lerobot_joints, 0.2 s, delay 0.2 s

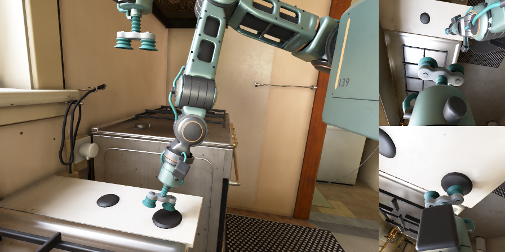R joints 111 -11 30 105 20 13 78, 491 -4 34, 30 17 -94, -81 -48 -34, 40. L joints 146 2 42 96 34 -48 91, 524 45 365, 4 -6 -100, -99 11 -5, 40. Torso joints 731. Camera 364 379 304, 17 -97 -20, -98 -18 5
{"right_j1.pos": 110.6, "right_j2.pos": -11.3, "right_j3.pos": 29.7, "right_j4.pos": 104.8, "right_j5.pos": 20.0, "right_j6.pos": 12.9, "right_j7.pos": 77.5, "right_grip.pos": 100, "left_j1.pos": 145.8, "left_j2.pos": 1.9, "left_j3.pos": 41.7, "left_j4.pos": 96.2, "left_j5.pos": 34.0, "left_j6.pos": -48.2, "left_j7.pos": 90.7, "left_grip.pos": 100, "t1.pos": 731.3}

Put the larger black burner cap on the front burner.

{"right_j1.pos": 109.0, "right_j2.pos": -11.6, "right_j3.pos": 29.1, "right_j4.pos": 103.6, "right_j5.pos": 19.9, "right_j6.pos": 13.4, "right_j7.pos": 77.6, "right_grip.pos": 0, "left_j1.pos": 145.8, "left_j2.pos": 1.9, "left_j3.pos": 41.7, "left_j4.pos": 96.3, "left_j5.pos": 34.0, "left_j6.pos": -48.2, "left_j7.pos": 90.7, "left_grip.pos": 100, "t1.pos": 731.2}
